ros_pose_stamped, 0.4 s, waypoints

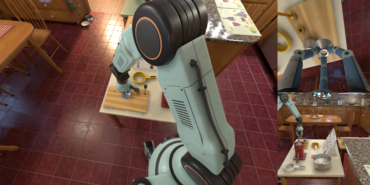R 397 237 138, 0 1 -100, -41 91 1, 21, tips 0 -18 146, 16 10 146, -16 9 147. Base. Camera 36 200 795, 47 -7 -88, -15 -99 0
pose: {position: {x: 0.3965, y: 0.2369, z: 0.1376}, orientation: {x: -0.209, y: 0.978, z: 0.005, w: 0.001}}
gripper: {position: 0.0211}
thumb: {thumb_x: 0.0000, thumb_y: -0.0182, thumb_z: 0.1459}
index: {index_x: 0.0162, index_y: 0.0098, index_z: 0.1463}
middle: {middle_x: -0.0159, middle_y: 0.0094, middle_z: 0.1468}
base: {forward: 0.0000, left: 0.0000, turn_left: 0.000}

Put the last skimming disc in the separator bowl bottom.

pose: {position: {x: 0.3797, y: 0.1118, z: 0.2099}, orientation: {x: -0.209, y: 0.978, z: 0.002, w: -0.002}}
gripper: {position: 0.0065}
thumb: {thumb_x: 0.0000, thumb_y: -0.0067, thumb_z: 0.1404}
index: {index_x: 0.0021, index_y: 0.0008, index_z: 0.1383}
middle: {middle_x: -0.0002, middle_y: 0.0003, middle_z: 0.1379}
